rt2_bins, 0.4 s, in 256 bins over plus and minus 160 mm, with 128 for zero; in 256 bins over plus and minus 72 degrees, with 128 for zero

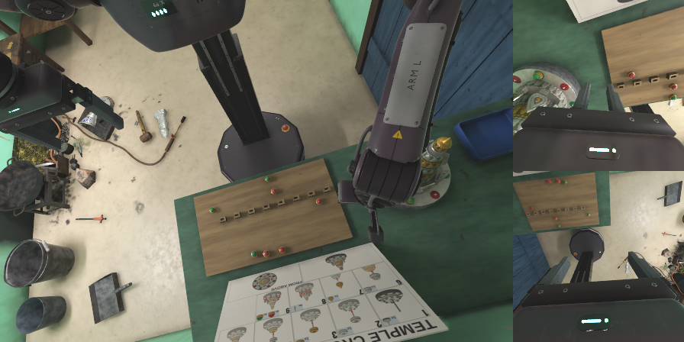R 364 -200 456, 0 0 -100, 0 -100 0, 110. L 536 261 108, -10 3 -99, -32 -95 0, 30. Base. Camera 640 101 778, -35 -10 -93, 23 95 -19

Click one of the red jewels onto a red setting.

0 128 128 128 128 128 128 0 107 72 100 129 131 132 185 128 128 128
